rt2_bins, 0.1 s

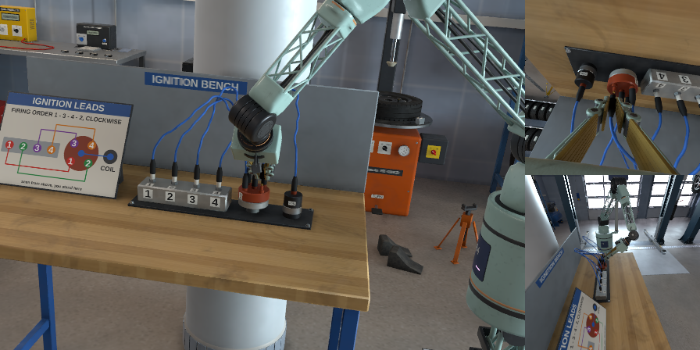R 799 44 153, 0 -76 -65, 100 0 0, 17. Base. Camera 604 1558 692, 12 -93 -34, -99 -15 7

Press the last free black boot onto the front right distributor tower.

0 128 128 124 128 127 128 255 128 128 128
